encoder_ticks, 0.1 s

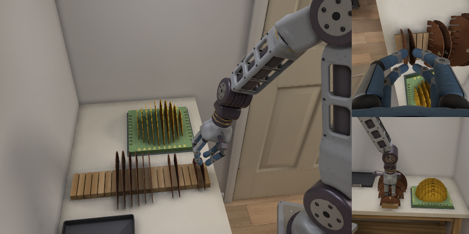R joints 38 11 138 34 26 -88, 643 -188 91, 27 10 -96, 90 32 29, 7, tips 18 -12 146, 18 12 147, -18 12 147, -18 -12 147. Torso joints 352. Base. Camera 566 536 854, 17 -75 -64, -97 -23 0
2479,2175,3621,2438,2341,1047,7,18,-12,146,18,12,147,-18,12,147,-18,-12,147,352,0,0,2048

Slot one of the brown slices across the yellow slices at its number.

2477,2176,3626,2443,2337,1042,8,18,-12,146,18,12,147,-18,12,147,-18,-12,147,352,0,0,2048
